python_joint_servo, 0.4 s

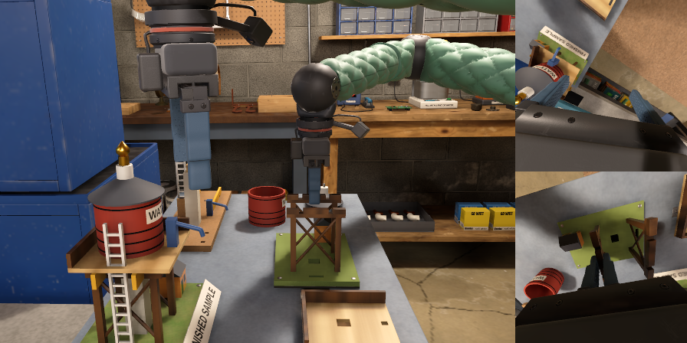R joints -36 101 37 124 97 -85 59, 581 -482 132, 0 0 -100, 33 94 0, 9. L joints 106 7 -90 69 104 -97 63, 858 -160 298, 0 0 -100, 0 100 0, 110. Torso joints 546. Base. Camera 922 327 416, -26 -93 -26, -96 28 -2
right.servo_j([-0.624, 1.760, 0.637, 2.166, 1.692, -1.484, 1.036])
right.gripper.move(0.009)
left.servo_j([1.844, 0.121, -1.578, 1.209, 1.812, -1.684, 1.103])
left.gripper.move(0.110)
torso.move(0.546)
base.move(0.000, 0.000, 0.000)

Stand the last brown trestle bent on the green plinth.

right.servo_j([-0.625, 1.761, 0.637, 2.164, 1.693, -1.483, 1.035])
right.gripper.move(0.026)
